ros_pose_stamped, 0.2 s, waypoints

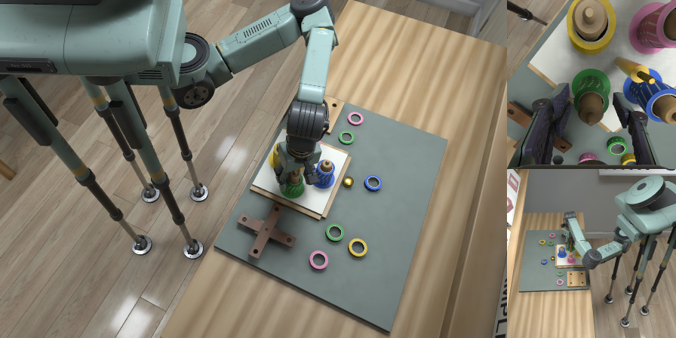R 508 -234 952, 0 0 -100, 94 34 0, 58. Base. Camera 419 -686 1819, -2 48 -88, 100 3 0
pose: {position: {x: 0.5075, y: -0.2345, z: 0.9517}, orientation: {x: -0.574, y: -0.819, z: 0.001, w: 0.001}}
gripper: {position: 0.0581}
base: {forward: 0.0000, left: 0.0000, turn_left: 0.000}

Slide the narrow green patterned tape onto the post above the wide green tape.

pose: {position: {x: 0.5076, y: -0.2345, z: 0.9836}, orientation: {x: -0.574, y: -0.819, z: 0.001, w: 0.001}}
base: {forward: 0.0002, left: 0.0000, turn_left: 0.000}
